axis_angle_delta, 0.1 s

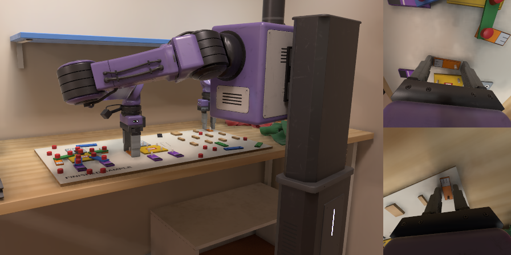R 533 -254 28, 0 0 -100, -37 -93 0, 30. L 426 225 21, 0 0 -100, 97 -25 0, 71. Base. Camera -518 834 321, 72 -67 -19, -68 -73 1

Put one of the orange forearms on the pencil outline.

right position: 0.0 0.0 -0.8; rotation: 0.26 -0.81 -0.53 0.1
left position: 0.0 0.0 0.5; rotation: 0.43 0.89 0.16 0.1; gripper: 7.6
